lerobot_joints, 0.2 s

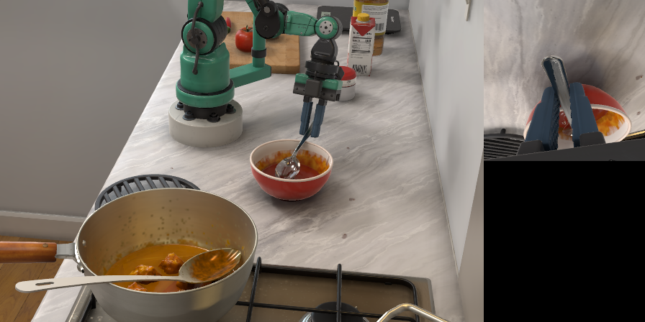R joints -32 3 143 -21 92 94, 225 66 976, 16 -32 -93, 88 47 -1, 10. Camera 1096 -773 1606, -68 54 -50, 61 79 1
{"j1.pos": -32.2, "j2.pos": 3.4, "j3.pos": 143.2, "j4.pos": -20.9, "j5.pos": 91.9, "j6.pos": 93.6, "grip.pos": 13}

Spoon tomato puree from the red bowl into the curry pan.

{"j1.pos": -40.5, "j2.pos": 11.0, "j3.pos": 150.8, "j4.pos": -35.9, "j5.pos": 97.3, "j6.pos": 100.1, "grip.pos": 0}
